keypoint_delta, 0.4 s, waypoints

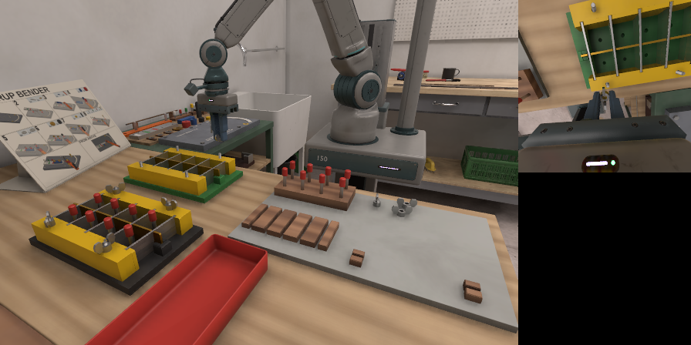R -120 244 830, 1 100 0, -84 0 55, 16. Base. Camera 371, -1 40 92, 100 3 0

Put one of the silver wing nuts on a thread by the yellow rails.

R370501569486501508513501493 B500500500
